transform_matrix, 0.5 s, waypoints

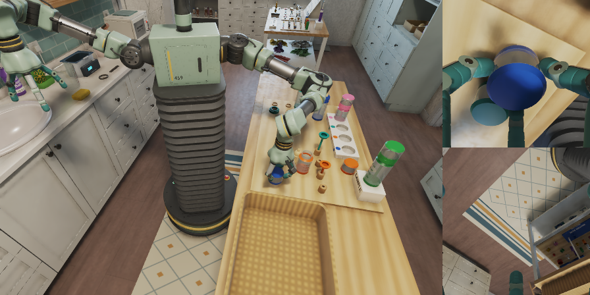R 322 -469 393, 0 0 -100, 0 100 0, 142, tips 0 -82 147, 71 41 147, -71 41 147. L 477 313 83, 0 0 -100, 59 -81 0, 50, tips 0 34 146, 29 -16 146, -29 -17 146. Base. Camera 1047 31 780, -73 8 -68, 12 99 0
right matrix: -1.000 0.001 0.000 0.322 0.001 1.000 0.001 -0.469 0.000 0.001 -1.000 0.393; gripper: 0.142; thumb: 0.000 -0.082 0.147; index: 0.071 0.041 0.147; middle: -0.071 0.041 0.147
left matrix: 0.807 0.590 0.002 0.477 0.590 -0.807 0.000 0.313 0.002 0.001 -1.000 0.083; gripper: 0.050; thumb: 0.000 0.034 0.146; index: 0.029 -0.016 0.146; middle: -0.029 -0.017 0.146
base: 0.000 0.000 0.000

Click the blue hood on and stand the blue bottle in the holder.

right matrix: -1.000 0.001 0.000 0.321 0.001 1.000 0.002 -0.469 0.000 0.002 -1.000 0.393
left matrix: 0.615 0.788 -0.001 0.392 0.788 -0.615 -0.004 0.386 -0.004 0.002 -1.000 0.156; gripper: 0.036; thumb: 0.000 0.018 0.141; index: 0.009 -0.005 0.138; middle: -0.010 -0.006 0.138
